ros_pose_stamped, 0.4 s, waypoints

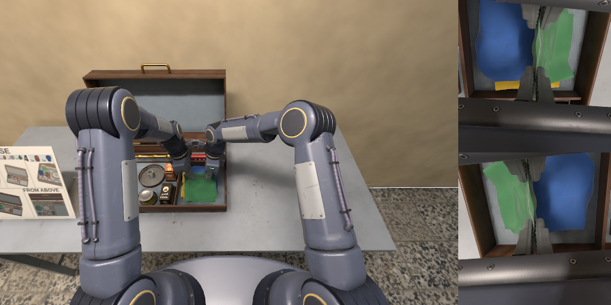R 491 81 92, -13 21 -97, 99 0 -14, 4. L 490 152 92, -14 -21 -97, -99 0 14, 4. Base. Head 0 52. Camera 50 1 799, 62 0 -79, 0 -100 0
right_pose: {position: {x: 0.4911, y: 0.0809, z: 0.0923}, orientation: {x: -0.706, y: -0.697, z: -0.026, w: 0.122}}
right_gripper: {position: 0.0038}
left_pose: {position: {x: 0.4900, y: 0.1524, z: 0.0923}, orientation: {x: 0.707, y: -0.696, z: 0.024, w: 0.122}}
left_gripper: {position: 0.0038}
base: {forward: 0.0000, left: 0.0000, turn_left: 0.000}
head: {pan: 0.000, tilt: 0.901}

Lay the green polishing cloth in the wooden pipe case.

right_pose: {position: {x: 0.5291, y: 0.0808, z: 0.0643}, orientation: {x: -0.706, y: -0.692, z: 0.003, w: 0.150}}
right_gripper: {position: 0.0000}
left_pose: {position: {x: 0.5280, y: 0.1524, z: 0.0643}, orientation: {x: 0.707, y: -0.691, z: -0.004, w: 0.149}}
left_gripper: {position: 0.0028}
base: {forward: 0.0001, left: -0.0001, turn_left: 0.000}
head: {pan: 0.000, tilt: 0.907}
